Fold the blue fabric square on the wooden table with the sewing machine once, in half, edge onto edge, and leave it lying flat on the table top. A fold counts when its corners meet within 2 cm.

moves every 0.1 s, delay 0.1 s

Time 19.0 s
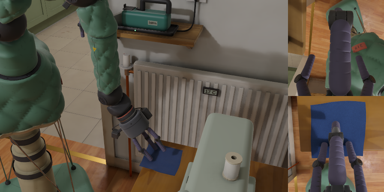C533 R507676444557580480509470405047e463542438 L449615550500600500543500410102e391495579

R499499501500501500500
hold
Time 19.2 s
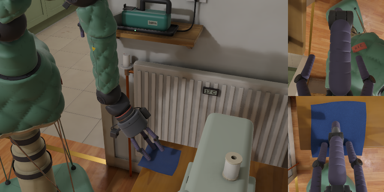C533 R507676444557580480508470405047e463542438 L449615550500600500543500410102e391495579

hold
hold
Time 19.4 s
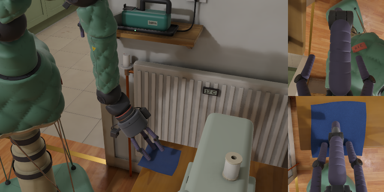C533 R507676444557580480508470405047e463542438 L449615550500600500543500410102e391495579

R497495501500500501500
R493493502
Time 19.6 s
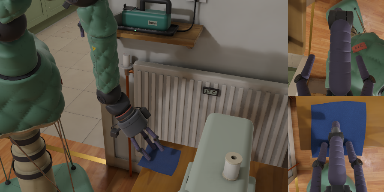C533 R507676444557580480508470405047e463542438 L449615550500600500543500410102e391495579

R481492507
R470496512500499500500
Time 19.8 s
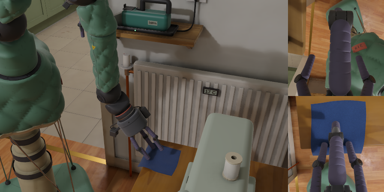C533 R506674444556580480508470405047e462540439 L449615550500600500543500410102e391495579

R469504512
R477512508
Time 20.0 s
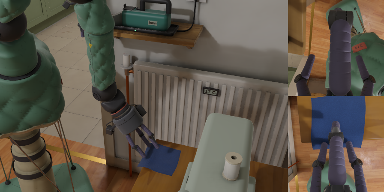C533 R500674447556580480509470405047e461541439 L449615550500600500543500410102e391495579

R490517503
R500518500
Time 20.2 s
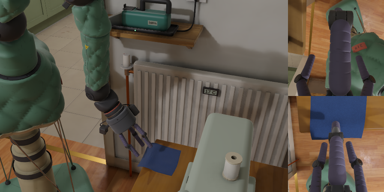C533 R496677448556580480509470405047e462544438 L449615550500600500543500410102e391495579

R509511497
R512504496
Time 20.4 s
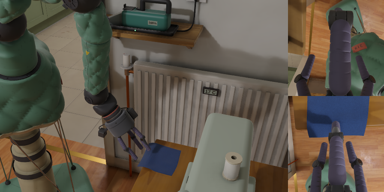C533 R497680448556580480509470405047e463547438 L449615550500600500543500410102e391495579

R511496496
R507492497
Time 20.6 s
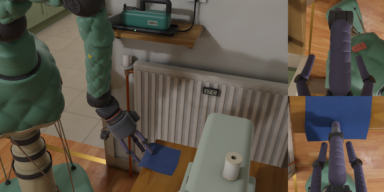C533 R499681447556580480509470405047e464547438 L449615550500600500543500410102e391495579

R504490499
R502489500500500500490
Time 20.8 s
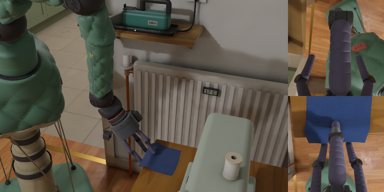C533 R501680446556580480509470405047e463546438 L449615550500600500543500410102e391495579

R501489500500500500490
R500491500500500500490
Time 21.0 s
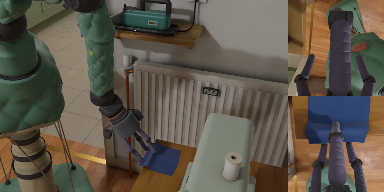C533 R501678446556580480509470405047e463544438 L449615550500600500543500410102e391495579

R500493500
hold
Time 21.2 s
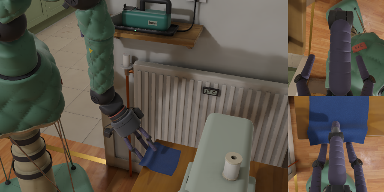C533 R501677446556580480509470405046e462543438 L449615550500600500543500410102e391495579

R499498500500500500490
R499499500500500500490
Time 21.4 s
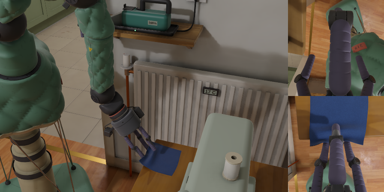C533 R501677446556580480509470405035e462543438 L449615550500600500543500410102e391495579

R499499500500500500490
R499498500500500500490
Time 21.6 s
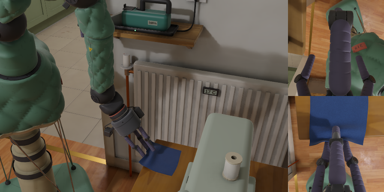C533 R501677446556580480509470405025e462543438 L449615550500600500543500410102e391495579

R499498500500500500490
R499498500500500500491
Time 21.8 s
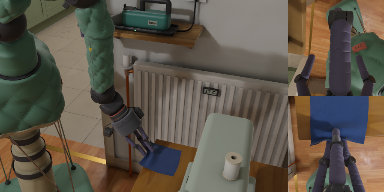C533 R501677446556580480509470405015e462543438 L449615550500600500543500410102e391495579

R499498501500500499494
hold
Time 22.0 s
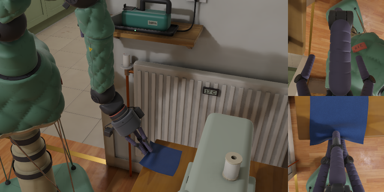C533 R501677446556580480509470405005e462543438 L449615550500600500543500410102e391495579

hold
hold
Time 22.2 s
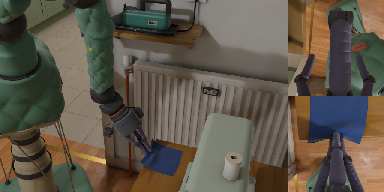C533 R501677446557580480509470405004e462543438 L449615550500600500543500410102e391495579

R502491498504499506500
R506484496508498511500
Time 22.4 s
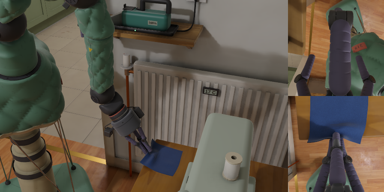C533 R501677446556580480509471405004e462542438 L449615550500600500543500410102e391495579

R512479494512497513500
R513481495514497513500
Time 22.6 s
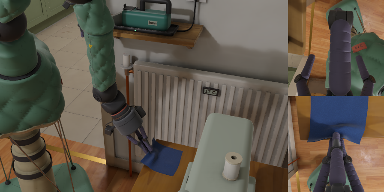C533 R503674445550585486512477404004e459535437 L449615550500600500543500410102e391495579

R516485494515497512500
R517488493515497512500
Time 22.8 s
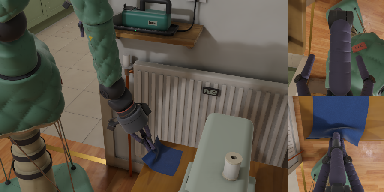C533 R506671444544590494516486402004e457531436 L449615550500600500543500410102e391495579

R517492491513498514500
R518496491511499516500
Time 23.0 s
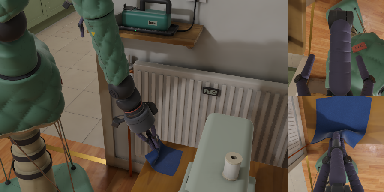C533 R509669443537593504518497402004e457530435 L449615550500600500543500410102e391495579

R518499493507500517500
R517502495503501518500
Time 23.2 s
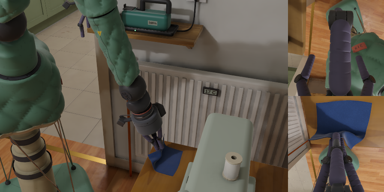C533 R513669441527596510518505402004e459532434 L449615550500600500543500410102e391495579

R515505495498501518500
R513507495495501518500
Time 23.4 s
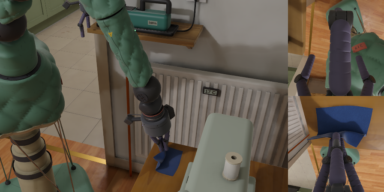C533 R516670440516598511517509402004e463535435 L449615550500600500543500410102e391495579

R508505497496501512500
hold
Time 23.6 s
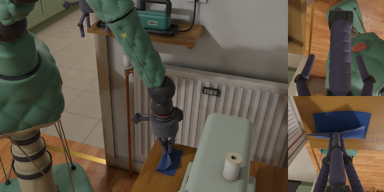C533 R518671439505600508516507402004e467538437 L449615550500600500543500410102e391495579

hold
hold
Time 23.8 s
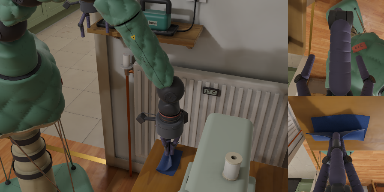C533 R519672439503600507515507401004e467539437 L449615550500600500543500410102e391495579

R499498500
hold
